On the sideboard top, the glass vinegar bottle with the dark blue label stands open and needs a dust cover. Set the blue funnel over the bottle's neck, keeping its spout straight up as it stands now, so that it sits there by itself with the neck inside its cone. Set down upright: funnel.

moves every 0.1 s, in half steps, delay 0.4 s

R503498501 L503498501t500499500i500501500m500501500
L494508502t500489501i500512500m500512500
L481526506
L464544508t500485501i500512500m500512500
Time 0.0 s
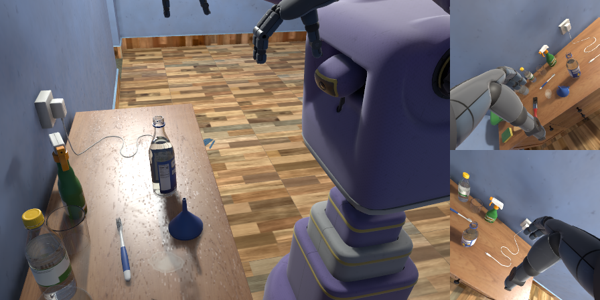C534 R478549484501600500402501479083t517489604i526592607m507592607e523538555 L529545395500600500598500521083t517511604i526408607m507408607e583523334

L454558510t500487500i500511500m500511500
L447570513t500488500i500512500m500512500
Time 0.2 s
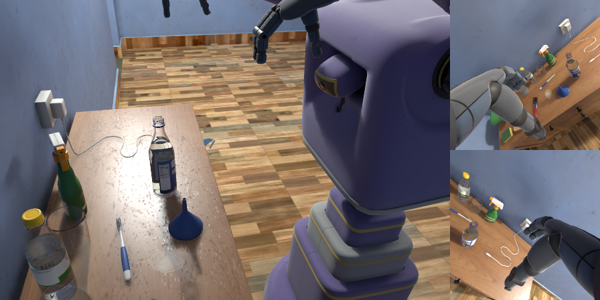C534 R478549484501600500402501479083t517489604i526592607m507592607e523538555 L528546395500600500598500520082t517508605i526411607m507411607e583524334

L442576512t500494500i500510500m500510500
L441578513t500496500i500505500m500505500e459534516
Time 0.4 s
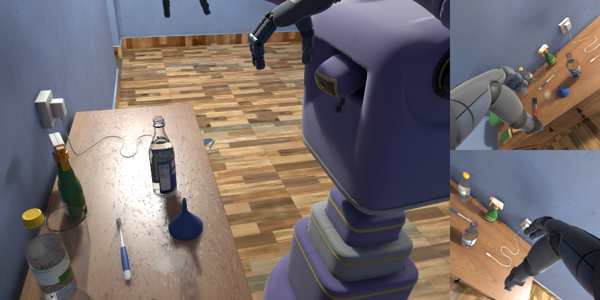C534 R478549484501600500402501479083t517489604i526592607m507592607e523538555 L524551396500600500598500521065t517500605i526420607m507420607e580526334

L439578514t500495500i500503500e459532521
L439578514t501484498i500510498m500505499e456538524
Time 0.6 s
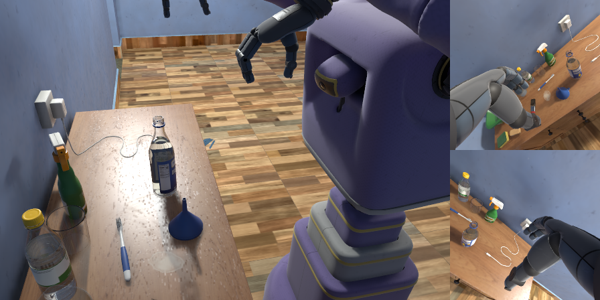C534 R478549484501600500402501479083t517489604i526592607m507592607e523538555 L518559398500600500598500521050t517492606i526426607m507426607e576529335

L441578513t500495500i500505499m500503500e458538524
L442580512t500503500i500499500m500499500
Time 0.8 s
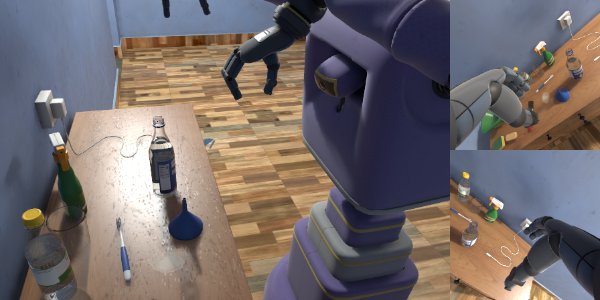C534 R478549484501600500402501479083t517489604i526592607m507592607e523538555 L509570399500600500598500521042t517489606i526431607m507431607e571533337

L444584512
L448584510
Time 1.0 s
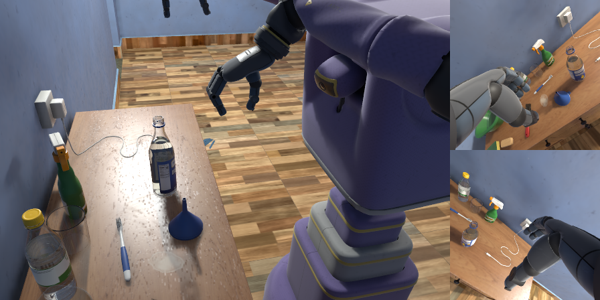C534 R478549484501600500402501479083t517489604i526592607m507592607e523538555 L504576401500600500598500521036t517485605i526433607m507433607e567537340

L451586511i500499500m500499500
L454588510e470546532
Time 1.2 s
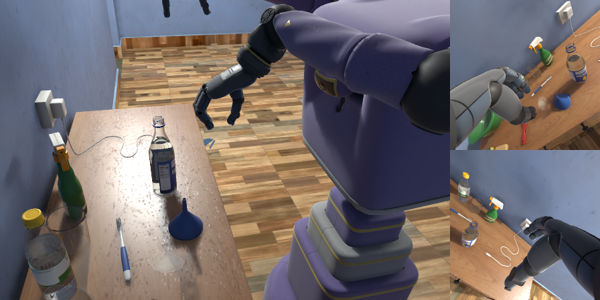C534 R478549485501600500402501479083t517489604i526592607m507592607e523538555 L497586402500600500598500521031t517482605i526435606m507435606e562541342

L460590508e472546533
L470586506499498503500e479546528
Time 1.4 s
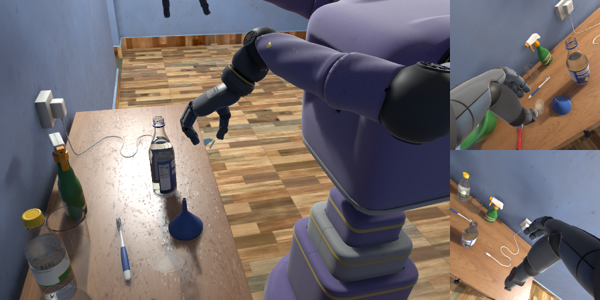C534 R478549485501600500402501479083t517489604i526592607m507592607e523538555 L490598404500600500598500521039t517487605i526432607m507432607e559547345

L481578506
L491564504
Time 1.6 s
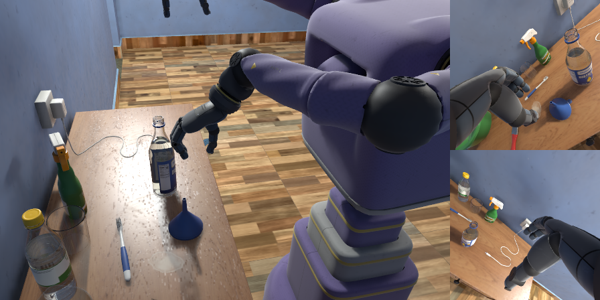C534 R478549484501600500402501479083t517489604i526592607m507592607e523538555 L486605405500600500598500521040t517487605i526432607m507432607e555552349

L498552501500500500500
L500538500
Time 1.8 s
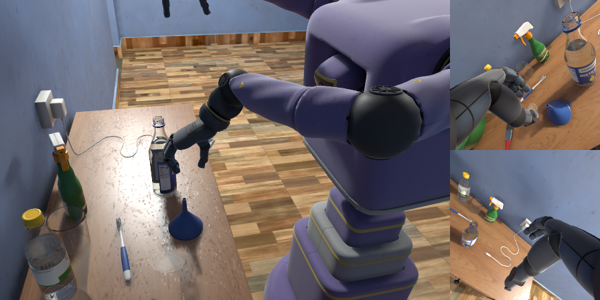C534 R478549485501600500402501479083t517489604i526592607m507592607e523538555 L481617405500600500598500521040t517487605i526432607m507432607e553557352

L502524499
L502512499
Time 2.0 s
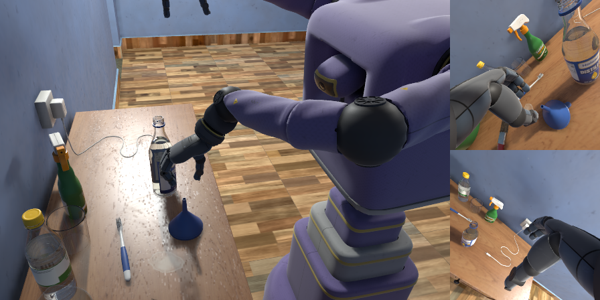C534 R478549485501600500402501479083t517489604i526592607m507592607e523538555 L480623406500600500598500521040t517487605i526432607m507432607e552561354

hold
hold
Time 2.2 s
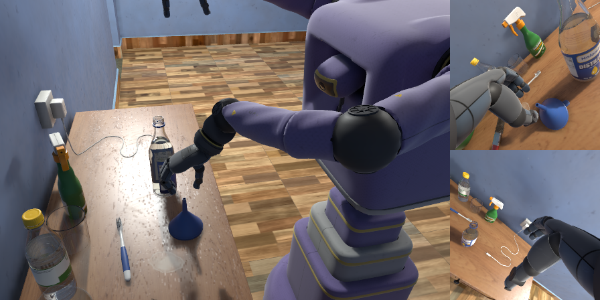C534 R478549485501600500402501479083t517489604i526592607m507592607e523538555 L480628406500600500598500521040t517487605i526432607m507432607e552564355

hold
hold
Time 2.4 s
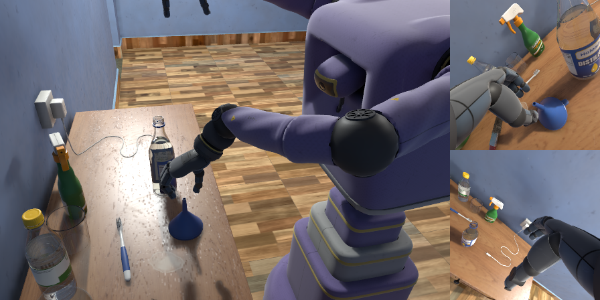C534 R478549485501600500402501479083t517489604i526592607m507592607e523538555 L480629406500600500598500521040t517487605i526432607m507432607e552565355

hold
L504494499
hold
L504496500
hold
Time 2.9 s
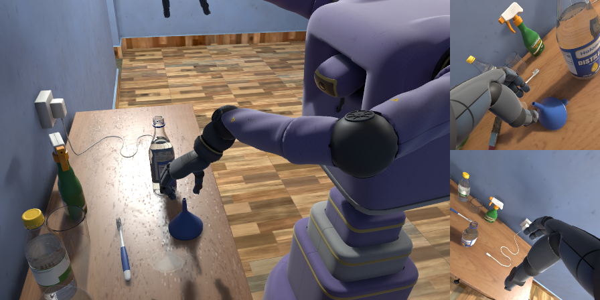C534 R478549485501600500402501479083t517489604i526592607m507592607e523538555 L480630406500600500598500521040t517487605i526432607m507432607e552565355

hold
L503516501t500498500i500501500
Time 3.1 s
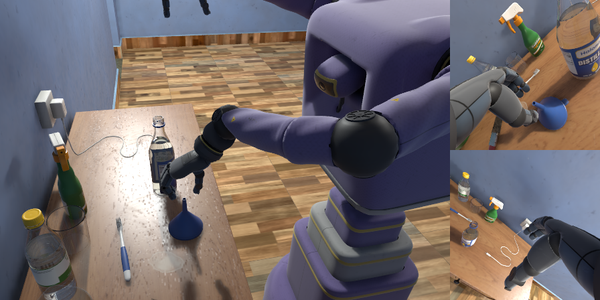C534 R478549485501600500402501479083t517489604i526592607m507592607e523538555 L480629406500600500598500521040t517487605i526432607m507432607e552565355

L501534502t500495500i500503500m500502500
L501538502t500498500i500501500m500501500e496518512
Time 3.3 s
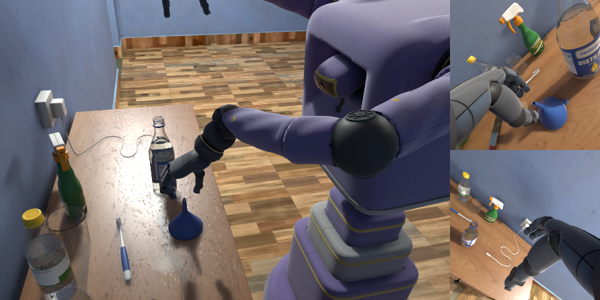C534 R478549485501600500402501479083t517489604i526592607m507592607e523538555 L480629406500600500598500521040t517487605i526432607m507432607e552565355

L503532501t500496500i500503500m500502500
L503524501t500496500i500505500m500505500
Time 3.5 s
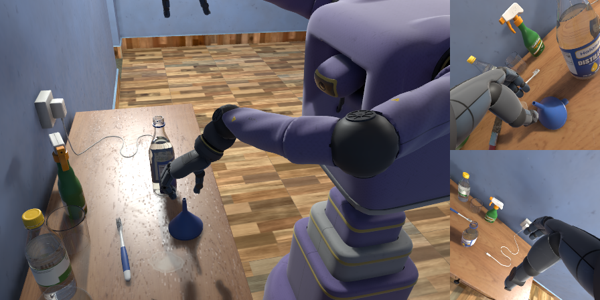C534 R478549485501600500402501479083t517489604i526592607m507592607e523538555 L480631406500600500598500521040t517487605i526432607m507432607e552566355

L503516501
L503506501t500496500i500505500m500505500
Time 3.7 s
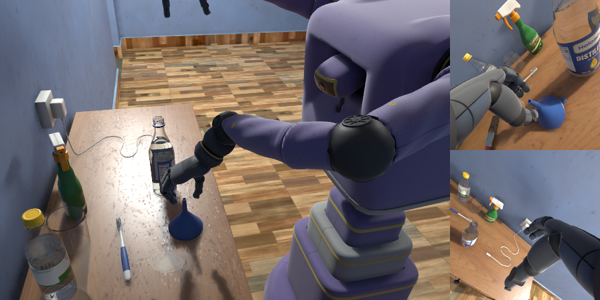C534 R478549485501600500402501479083t517489604i526592607m507592607e523538555 L480635406500600500598500521035t517484605i526434607m507434607e551568356

L504500499t500499500i500501500m500501500
Lt500496499i500503499m500501499
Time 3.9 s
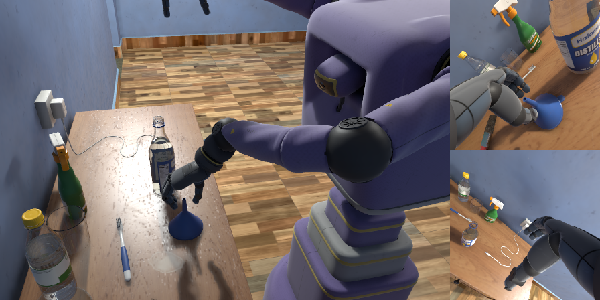C534 R478549485501600500402501479083t517489604i526592607m507592607e523538555 L480639406500600500598500521031t517482605i526436607m507436607e551570357

Lt500496500i500505500m500505500
hold
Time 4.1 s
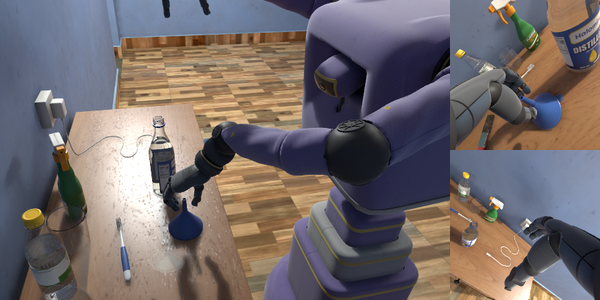C534 R478549485501600500402501479083t517489604i526592607m507592607e523538555 L480639406500600500598500521027t517481605i526438607m507438607e551570357

hold
Lt499497500i500505500m500505500
